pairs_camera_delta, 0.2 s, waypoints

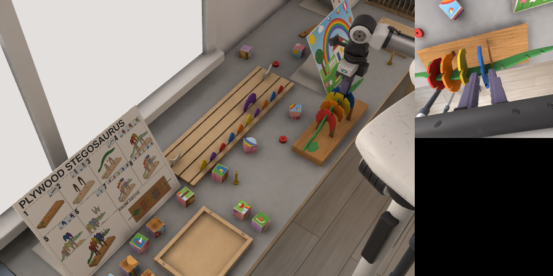R 436 -159 1542, 0 66 75, 62 -58 52, 18. Base. Camera 1232, -1 -66 -75

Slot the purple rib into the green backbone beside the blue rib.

position x=+0 y=-2 z=-2 | base forward=+0 left=+0 turn_left=+0.0
